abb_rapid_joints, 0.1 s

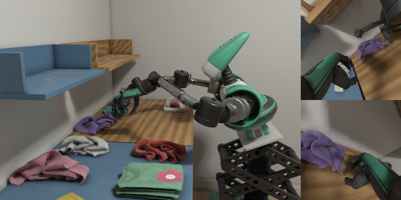R joints 125 4 -97 59 57 -85 85, 755 -16 63, 14 -7 -99, 87 -47 16, 34, tips 15 22 124, 24 71 125, 6 71 125, -10 40 66, -21 39 59. L joints 129 63 -87 112 65 -67 49, 652 216 141, 25 -2 -97, -96 8 -25, 32, tips 15 -24 124, 24 -70 125, 6 -70 126, -10 -40 66, -21 -39 59. Torso joints 58. Base. Camera 339 1505 511, 15 -96 -23, -99 -15 0
T_ROB_R: MoveAbsJ [125.2,4.4,-97.4,59.3,56.8,-84.8,85.1], vmax, fine, tool0;
T_ROB_R: g_MoveTo 33.9;
T_ROB_R: Set_thumb [15.0,22.2,124.3];
T_ROB_R: Set_index [23.5,71.1,125.3];
T_ROB_R: Set_middle [6.3,71.2,125.2];
T_ROB_R: Set_ring [-9.7,39.8,65.9];
T_ROB_R: Set_little [-21.3,39.1,59.4];
T_ROB_L: MoveAbsJ [129.2,63.3,-86.5,111.9,65.0,-66.9,49.3], vmax, fine, tool0;
T_ROB_L: g_MoveTo 31.7;
T_ROB_L: Set_thumb [15.3,-23.5,124.0];
T_ROB_L: Set_index [23.7,-70.4,125.2];
T_ROB_L: Set_middle [6.3,-70.1,125.5];
T_ROB_L: Set_ring [-9.7,-40.0,65.7];
T_ROB_L: Set_little [-21.0,-39.1,59.5];
Set_torso [57.5];
Set_base [0.0,0.0,0.0];

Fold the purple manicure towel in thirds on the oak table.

T_ROB_R: MoveAbsJ [123.2,1.5,-96.8,52.4,57.3,-82.5,82.1], vmax, fine, tool0;
T_ROB_R: g_MoveTo 34.2;
T_ROB_R: Set_thumb [15.1,22.0,124.3];
T_ROB_R: Set_index [23.5,71.1,125.2];
T_ROB_R: Set_middle [6.3,71.2,125.1];
T_ROB_R: Set_ring [-9.8,39.6,65.5];
T_ROB_R: Set_little [-21.1,39.1,59.4];
T_ROB_L: g_MoveTo 31.8;
T_ROB_L: Set_thumb [15.4,-23.7,124.2];
T_ROB_L: Set_index [23.6,-70.0,125.5];
T_ROB_L: Set_middle [6.2,-70.2,125.5];
T_ROB_L: Set_ring [-9.7,-40.0,65.4];
T_ROB_L: Set_little [-21.7,-39.2,58.9];
Set_base [0.2,0.1,0.0];
